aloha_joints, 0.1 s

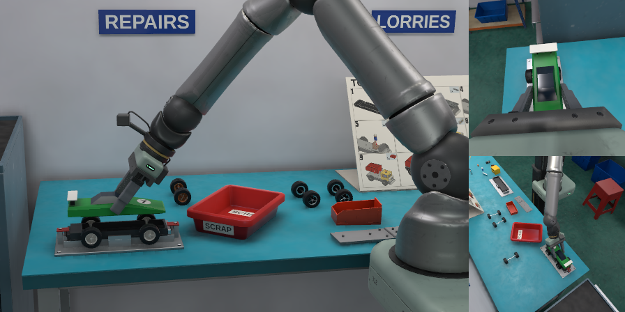R joints 46 37 7 103 60 21 85, 565 -339 85, 59 -1 -80, 0 -100 1, 55. Torso joints 483. Base. Camera 602 1069 562, -18 -95 -26, -98 19 2
[0.802, 0.644, 0.123, 1.803, 1.046, 0.375, 1.489, 0.50, 0.483, 0.000, 0.000, 0.000]

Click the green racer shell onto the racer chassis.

[0.823, 0.654, 0.154, 1.825, 1.074, 0.350, 1.442, 0.41, 0.483, 0.000, 0.000, 0.000]
